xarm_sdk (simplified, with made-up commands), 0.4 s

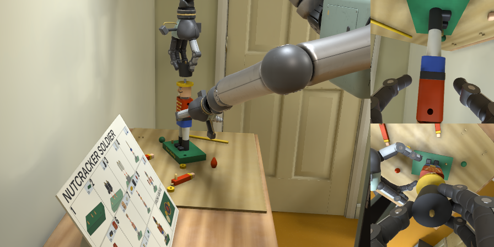R 547 -203 318, 0 0 -100, 56 -83 0, 41, tips 0 -30 144, 23 16 147, 0 28 146, -23 17 146. L 533 -154 157, 28 -82 -50, 95 32 1, 56, tips 0 38 145, 23 -101 130, 0 -35 147, -23 -101 130. Base. Camera 668 1180 590, -8 -94 -32, -100 8 2
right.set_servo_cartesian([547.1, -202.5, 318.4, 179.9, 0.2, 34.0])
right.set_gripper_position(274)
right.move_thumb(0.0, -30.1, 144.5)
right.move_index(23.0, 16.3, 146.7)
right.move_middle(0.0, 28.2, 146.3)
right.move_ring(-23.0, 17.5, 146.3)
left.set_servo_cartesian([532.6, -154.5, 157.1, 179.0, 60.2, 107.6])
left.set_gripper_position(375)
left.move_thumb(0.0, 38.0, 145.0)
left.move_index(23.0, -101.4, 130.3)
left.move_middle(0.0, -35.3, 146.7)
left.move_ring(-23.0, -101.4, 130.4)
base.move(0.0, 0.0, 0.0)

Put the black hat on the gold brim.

right.set_servo_cartesian([547.7, -201.2, 318.5, 179.9, 0.2, 34.0])
right.set_gripper_position(172)
right.move_thumb(0.0, -9.5, 138.5)
right.move_index(23.0, 5.7, 143.3)
right.move_middle(0.0, 15.4, 143.2)
right.move_ring(-23.0, 6.3, 142.5)
left.set_servo_cartesian([532.7, -154.2, 157.2, 179.0, 60.2, 107.6])
left.set_gripper_position(378)
left.move_thumb(0.0, 38.0, 145.1)
left.move_index(23.0, -103.3, 129.1)
left.move_middle(0.0, -35.7, 146.8)
left.move_ring(-23.0, -103.3, 129.1)
base.move(0.1, 0.1, 0.0)
